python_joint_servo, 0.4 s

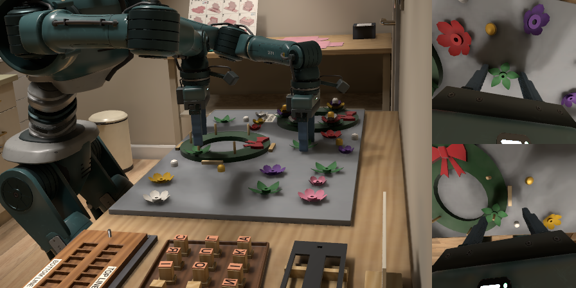R joints 91 22 -103 120 -96 78 -91, 323 -35 77, 0 0 -100, 15 -99 0, 76. L joints 69 13 -73 63 -114 91 -139, 556 75 28, 0 0 -100, -10 -99 0, 66. Torso joints 372. Base. Camera 702 -1291 453, -25 92 -29, 97 24 -7
right.servo_j([1.590, 0.390, -1.804, 2.090, -1.668, 1.365, -1.589])
right.gripper.move(0.076)
left.servo_j([1.199, 0.228, -1.277, 1.098, -1.981, 1.584, -2.429])
left.gripper.move(0.066)
torso.move(0.372)
base.move(0.000, 0.000, 0.000)

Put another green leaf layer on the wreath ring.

right.servo_j([1.593, 0.592, -1.810, 1.958, -1.638, 1.352, -1.758])
left.servo_j([1.233, 0.290, -1.260, 1.234, -1.943, 1.656, -2.409])
